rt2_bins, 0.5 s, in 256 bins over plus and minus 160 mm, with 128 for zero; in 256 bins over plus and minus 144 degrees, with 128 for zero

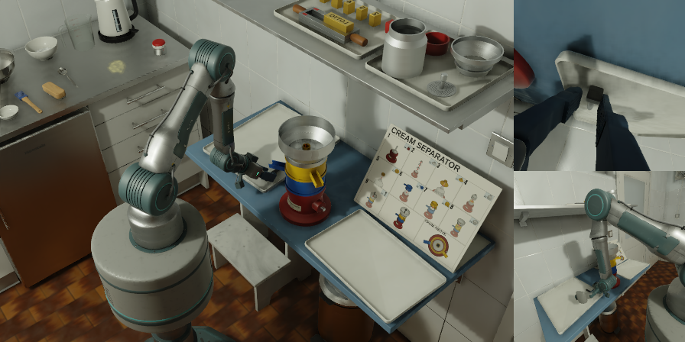R 503 213 28, 68 18 -71, -27 96 -1, 29. Base. Camera -201 -1200 1449, 32 67 -67, 89 -46 -4

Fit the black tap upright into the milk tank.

0 128 128 127 128 128 128 221 128 128 128
